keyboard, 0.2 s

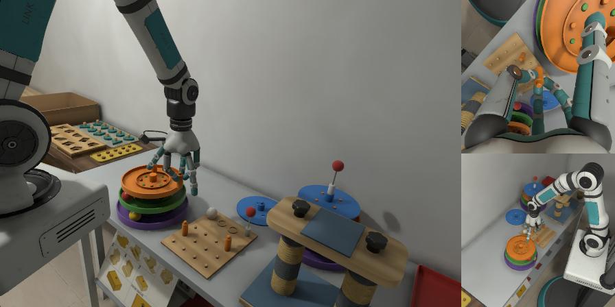R -111 402 715, 0 100 0, 63 0 78, 12, tips 0 -13 145, 99 -33 140, 9 12 145, -8 11 145, -89 -29 145. Base. Camera 583, 4 40 91, 100 -9 0

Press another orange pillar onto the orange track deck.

> a27 r6 w35 q1 x12
